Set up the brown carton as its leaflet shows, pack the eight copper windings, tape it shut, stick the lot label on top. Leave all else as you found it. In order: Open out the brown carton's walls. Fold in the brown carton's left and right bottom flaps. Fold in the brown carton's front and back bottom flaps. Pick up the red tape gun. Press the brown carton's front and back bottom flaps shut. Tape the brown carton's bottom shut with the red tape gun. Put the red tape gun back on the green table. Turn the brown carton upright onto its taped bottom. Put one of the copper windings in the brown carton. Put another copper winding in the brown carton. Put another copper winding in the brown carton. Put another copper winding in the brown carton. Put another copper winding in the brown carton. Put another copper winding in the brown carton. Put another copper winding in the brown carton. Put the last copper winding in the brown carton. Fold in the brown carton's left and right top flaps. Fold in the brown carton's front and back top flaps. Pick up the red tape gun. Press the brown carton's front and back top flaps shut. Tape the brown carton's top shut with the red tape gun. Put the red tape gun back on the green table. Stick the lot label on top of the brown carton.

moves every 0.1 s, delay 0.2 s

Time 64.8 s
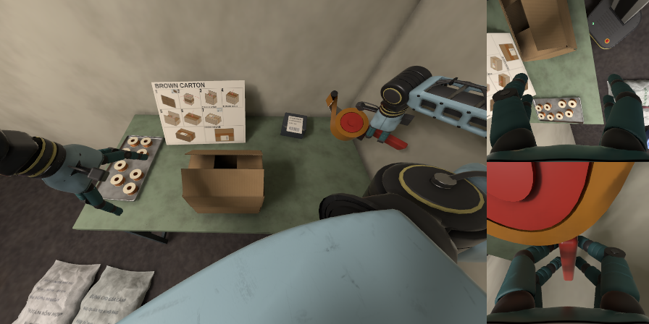C557 R618607353542588521553457573015t519486631i519517631m481516631r481485630e618542271 L430587293521595522474527407112t519566631i519434631m481434631r481566631e380531215 E472557

R493475511519471476500
R493478511519473474500
R493482511519475472500
R493485512519477471500
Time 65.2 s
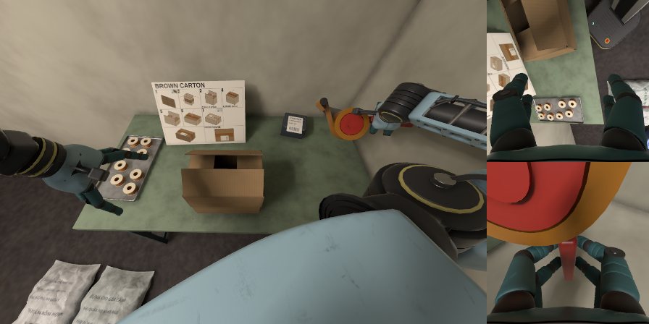C557 R616598358550567555511432573015t518485631i519516631m481516630r481485630e618539261 L430587293521595522474527407112t519566631i519434631m481434631r481566631e380531215 E472557

R493488513520479470500
R493490513520481469500
R494492513521483468500
R495493513521485467500
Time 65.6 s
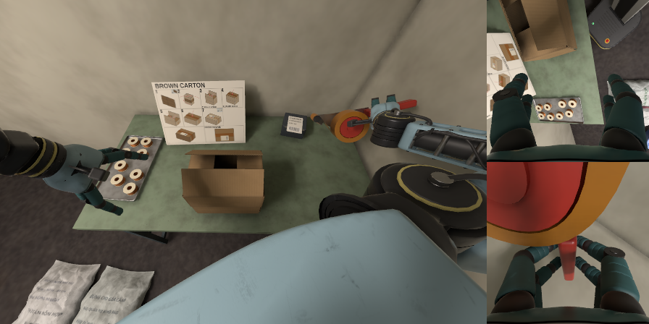C557 R613592364549529582462422550015t518485631i519516631m481516630r481485630e618540259 L430587293521595522474527407112t519566631i519434631m481434631r481566631e380531215 E472557

R494494514522485466500
R494493514522485466500
R494493514521485466500
R494494513520486468500
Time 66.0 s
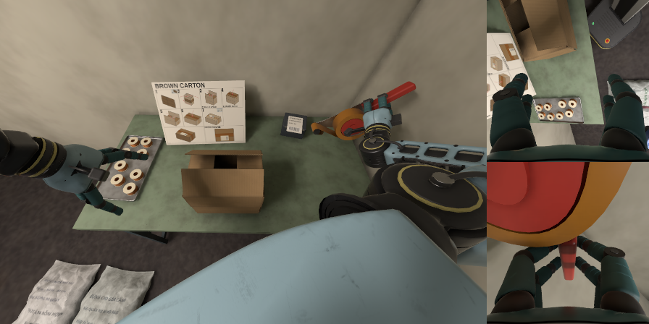C557 R612589370538489592427435522015t518485631i519516631m481516630r481485630e618544269 L430587293521595522474527407112t519566631i519434631m481434631r481566631e380531215 E472557

R495495508514490478500
R496496503508494488500
hold
hold
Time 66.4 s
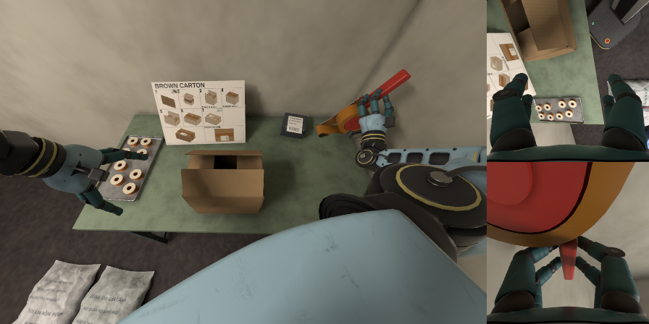C557 R610588373518464591410457501015t518485630i519516631m481516630r481485630e617547278 L430587293521595522474527407112t519566631i519434631m481434631r481566631e380531214 E472557

R499498498500500501500
hold
hold
B499502498
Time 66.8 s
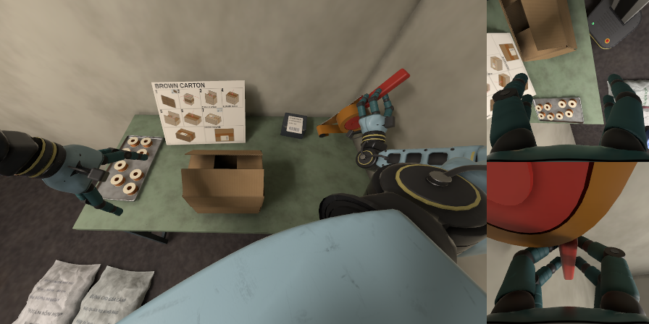C557 R610587373518463591409458500015t518485630i519516631m481516630r481485630e617547279 L430587293521595522474527407112t519566631i519434631m481434631r481566631e380531215 E472557

B497509491
B495519481
B492529471
B489539463
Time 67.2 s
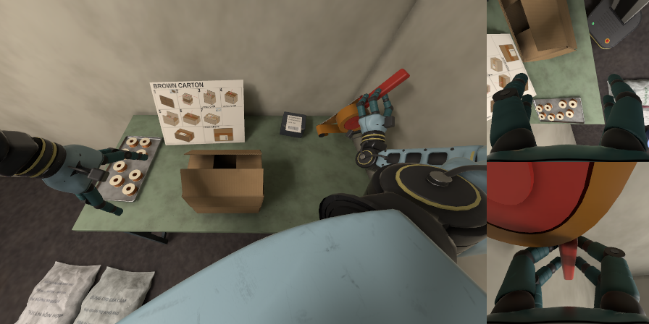C557 R609588373518464591410457501015t518485630i519516631m481516630r481485630e616547277 L430587293520595522474526407112t519566631i519434631m481434631r481566631e379531213 E472557

B487548455
B486555447
B485561441
B483565437
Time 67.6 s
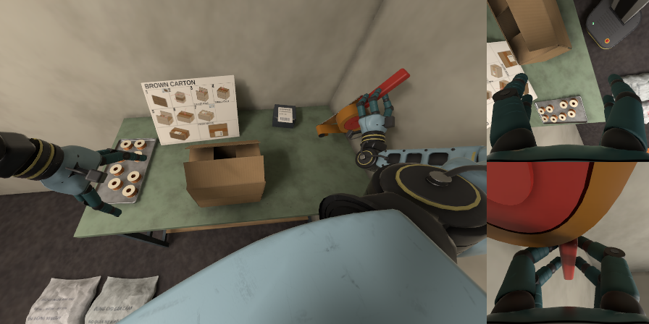C557 R609587373518463591409458501015t518485630i519516631m481516630r481485630e617547283 L430587293521595522474527407112t519566631i519434631m481434631r481566631e381531213 E472557

B483568434
B483569433
B483569433
B483566435
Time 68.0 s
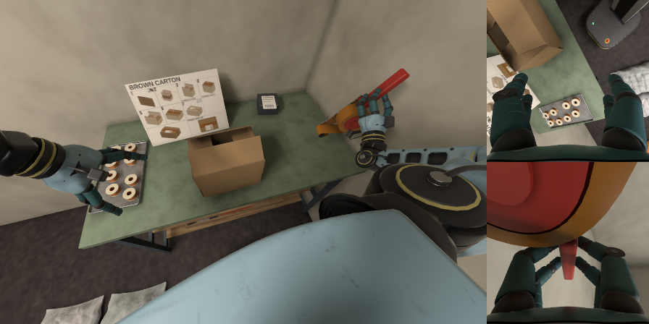C557 R609588373518463591409458500015t518485630i519516631m481516630r481485630e617547279 L430587293521595522474527407112t519566631i519434631m481434631r481566631e380531215 E472557

B484563439
B486557445
R500499501 B487551451
B489543459
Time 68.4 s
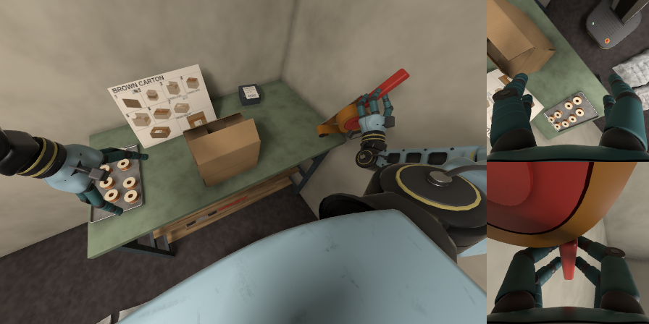C557 R610587374518463591409458500015t518485630i519516631m481516630r481485630e617547280 L431587294521595522474527407112t519566631i519434631m481434631r481566631e380531216 E472557

B491534467
B493523477
B496513487
hold
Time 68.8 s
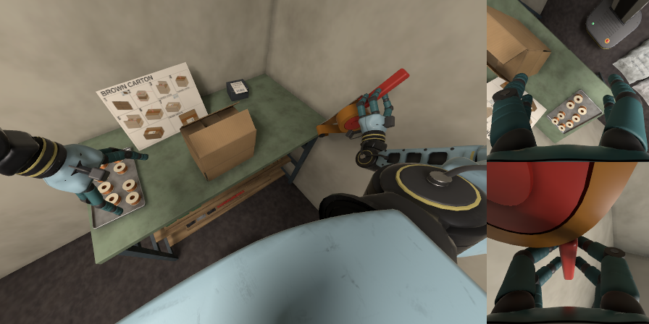C557 R610587374518463591409458500015t518485630i519516631m481516630r481485630e618547280 L431588294521595522474527407112t519566631i519434631m481434631r481566631e381531216 E472557

hold
hold
hold
hold
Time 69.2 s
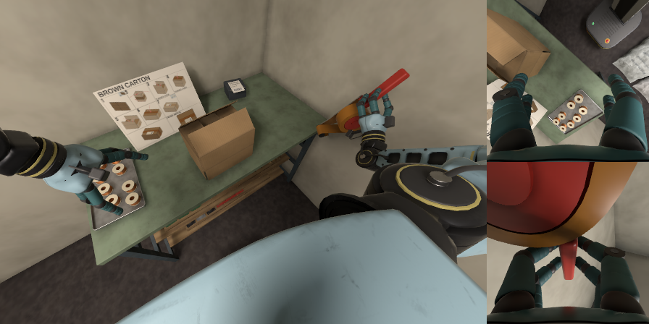C557 R610588373518463591409457501015t518485630i519516631m481516630r481485630e617547279 L430587293521595522474527407112t519566631i519434631m481434631r481566631e380531215 E472557

hold
hold
hold
hold
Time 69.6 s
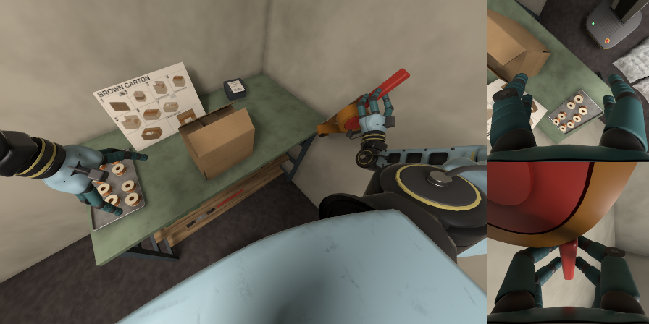C557 R610587373518463591409458501015t518485630i519516631m481516630r481485630e617547279 L430587293521595522474527407112t519566631i519434631m481434631r481566631e380531215 E472557

E500494
E500473
E501446
E501428
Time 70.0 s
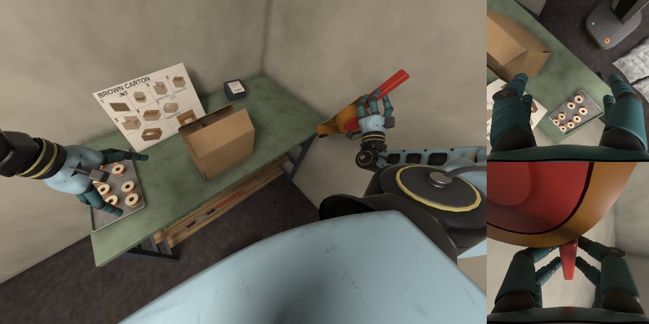C556 R610588373518463591409458501015t518485630i519516631m481516630r481485630e617548278 L430588293521595522474527407112t519566631i519434631m481434631r481566631e380531214 E472556

E501432
E501455
hold
hold
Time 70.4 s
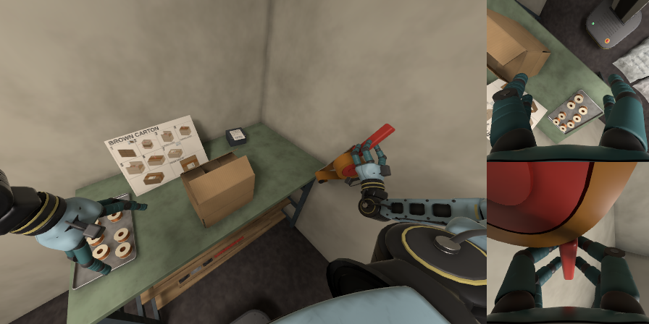C540 R610593369518463591409458501015t518485630i519516631m481516630r481485630e617553275 L431593290521595522474527407112t519566631i519434631m481434631r481566631e380536212 E473540

hold
hold
hold
hold
R481493509500496500500 L505502514499495496500t500491500i500508500m500508500r500492500
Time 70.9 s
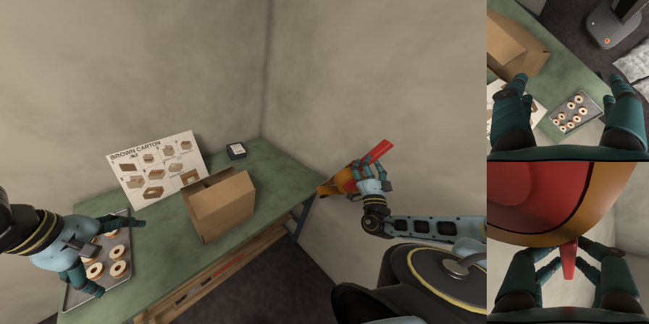C539 R611593369518463591409458501015t518485630i519516631m481516630r481485630e618553274 L431593290521595522474527407112t519566631i519434631m481434631r481566631e380537212 E473538

R463487520500491500500 L510504530498489492500t500488500i500512500m500512500r500488500
R448483529500488501500 L514505544497485488500t500488500i500512500
R443483532500487501500 L515506549497483487500t500489500i500511500m500510500r500490500
R442482532500486501500 L515506550497483487500t500490500i500511500m500510500r500489500
R442481531501486501500t500527486m500461475 L516506548497482487500t500495500i500504500m500509500e514503540
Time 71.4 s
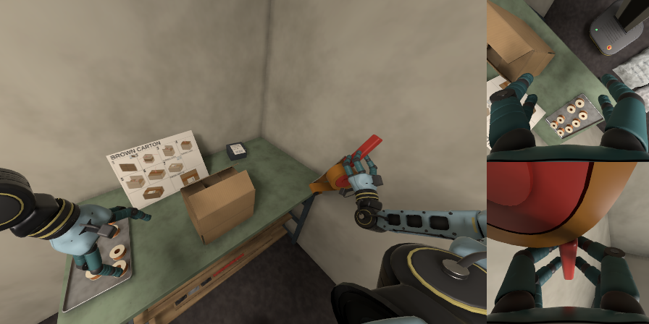C539 R599590376510464593410457493015t518485630i519516631m481516630r481485630e616554279 L434595300527594521487526404092t519554631i519445631m481445632r481555631e382536224 E473538

R443480530501486501500 L516505547498482487500t500496500i500504500m500503500r500496500e515506538
R443481530500486500500 L516504547498482487500i500503500m500503500r500497500e517507537
R443481531500486500500 L516505547498483487500t500496500i500505500m500503500r500497500e518510536
R442481532500486500500 L516505548498483486500t500490500i500515500m500514500r500486500e520511536
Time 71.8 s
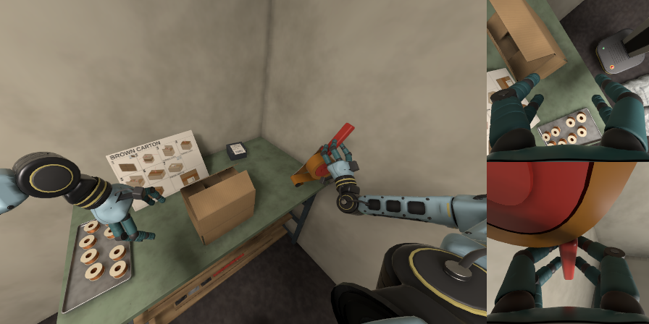C539 R580585386496463593412456479015t518485630i519516631m481516631r481485630e614557286 L440597317536590523510521403078t519546631i519452631m481453632r481547632e387538236 E473538

R442481532500486501500 L517506548498483486500t500498500i500503500m500502500r500497500e521514535
R442482531500486501500 L516506548498482487500t500503500i500498500r500501500
R443481531500486501500 L516506548498482487500m500495499r500506499
R443481530500486500500 L516505547498482487500
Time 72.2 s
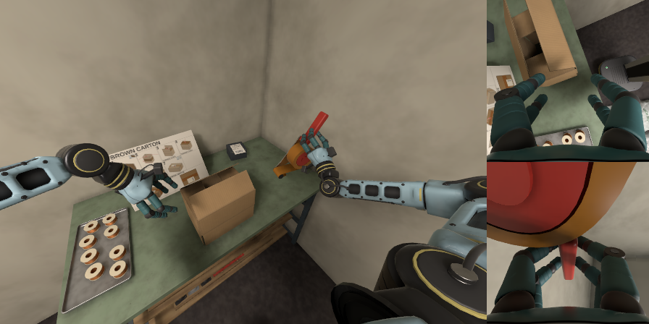C539 R560579397482463591417456466015t518485630i519516631m481516631r481485630e609559296 L446599333545585527531514406064t519540631i519461632m481460632r481540632e394542248 E473538

R443480531500486500500 L517505547497482487500t500501500
R446482529500487500500 L516505545497483487500m500499500
R461487520499490500500 L512504531499488491500
R479491509 L506502516
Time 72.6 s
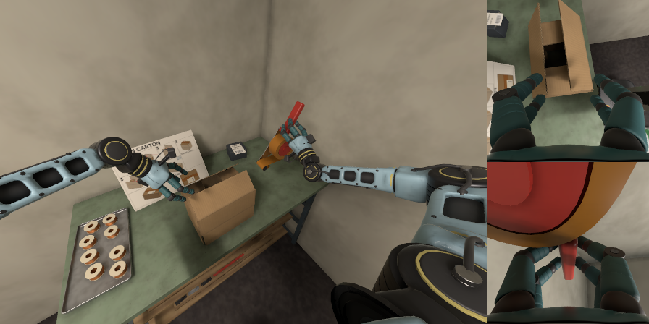C539 R541574408468463587423456453015t518485630i519516631m481516631r481485630e601561307 L451601350551580533551504414074t519545631i519455632m481456631r481545631e404549259 E473538

hold
R498495496 L500498497
hold
hold
